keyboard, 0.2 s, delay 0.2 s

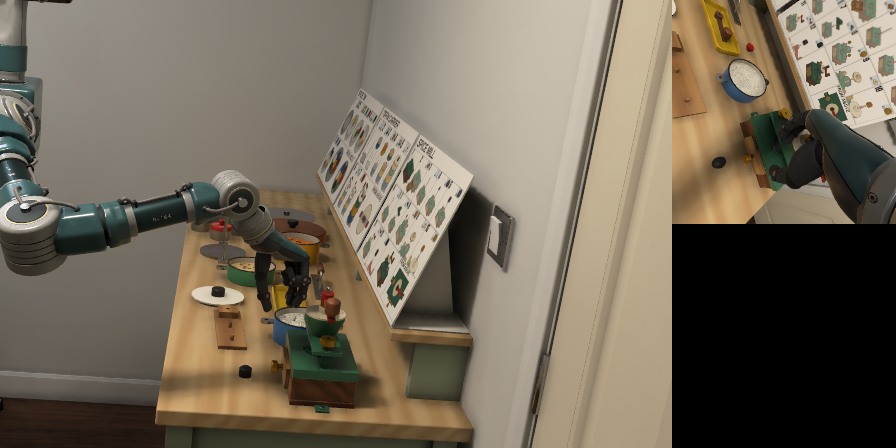R -31 525 1441, 15 98 -16, 73 0 69, 43, tips 15 18 124, 24 76 125, 7 76 126, -10 40 66, -21 39 59. Camera 676, 3 25 97, 99 -13 0

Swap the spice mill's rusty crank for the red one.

> a19 f33 w1 k1 q3 l1 x1
